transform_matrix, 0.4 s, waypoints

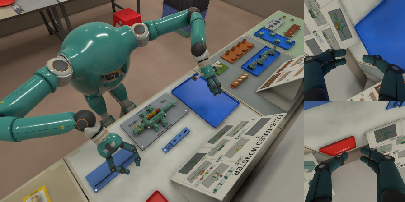R 611 -236 132, 74 19 -64, 3 95 31, 29, tips 0 -23 146, 12 23 146, -12 22 146. L 614 289 132, 76 -12 -64, -48 55 -68, 35, tips 0 26 129, 12 -25 130, -12 -26 131. Base. Camera 795 -324 777, -44 42 -79, 67 74 3
right matrix: -0.671 0.026 0.741 0.611 0.249 0.950 0.191 -0.236 -0.699 0.312 -0.643 0.132; gripper: 0.029; thumb: 0.000 -0.023 0.146; index: 0.012 0.023 0.146; middle: -0.012 0.022 0.146
left matrix: -0.434 -0.484 0.760 0.614 -0.828 0.547 -0.124 0.289 -0.356 -0.683 -0.638 0.132; gripper: 0.035; thumb: 0.000 0.026 0.129; index: 0.012 -0.025 0.130; middle: -0.012 -0.026 0.131
base: 0.000 0.000 0.000

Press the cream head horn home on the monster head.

done
